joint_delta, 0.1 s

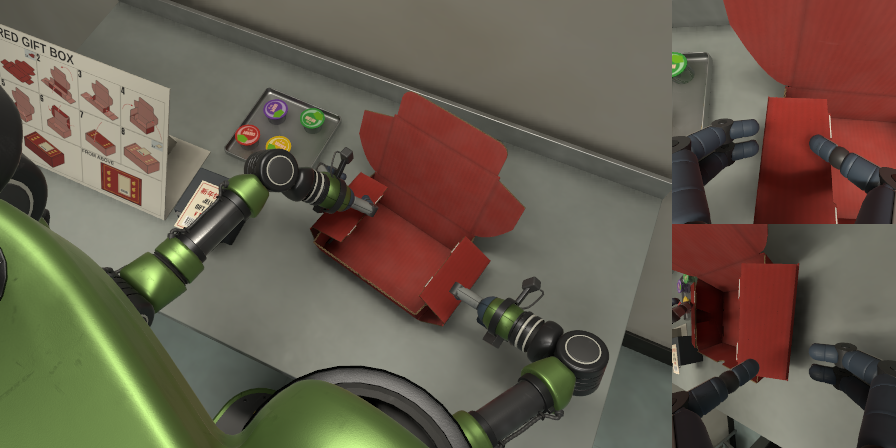R joints 21 3 82 72 -104 63, 492 -183 102, 24 55 -80, 15 -83 -53, 48, tips 0 -33 129, 12 32 131, -12 32 130. L joints -3 -5 95 46 -61 64, 564 124 96, 61 -3 -79, -4 -100 0, 48, tips 0 33 130, 12 -32 131, -12 -32 131. Torso joints 763. Base. Camera 67 -231 1147, 35 29 -89, 60 -80 -2

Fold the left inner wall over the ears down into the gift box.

R500501499500500500499t500500500i500500500m500500500 L493487513495508511501t500500500i500500500m500500500 B506507495
